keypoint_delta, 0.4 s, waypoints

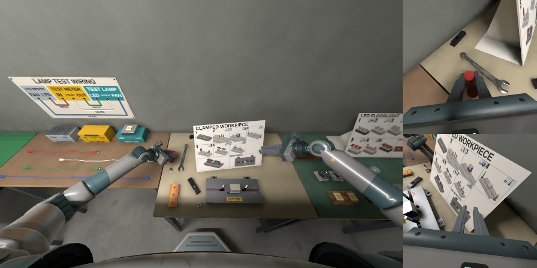R 347 628 440, -55 70 45, 64 0 77, 20. L -175 757 497, 49 72 49, 70 0 -72, 29. Base. Head 0 48. Camera 794, 0 75 67, 100 0 0

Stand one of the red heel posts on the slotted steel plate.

R500500500 L501493500481500521521500479 B500500500
